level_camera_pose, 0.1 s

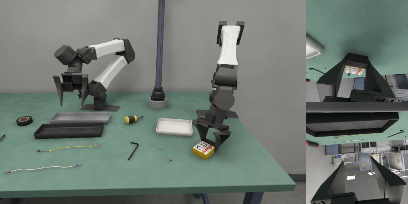R -327 326 712, 14 46 -88, 97 9 20, 75. L 214 435 590, -31 91 -26, 69 3 -73, 55. Camera 450, 0 41 91, 100 0 0
R418582428514546412597509520075 L554609397469591474569503427055

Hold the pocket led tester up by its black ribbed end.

L554609397469591474569503427045
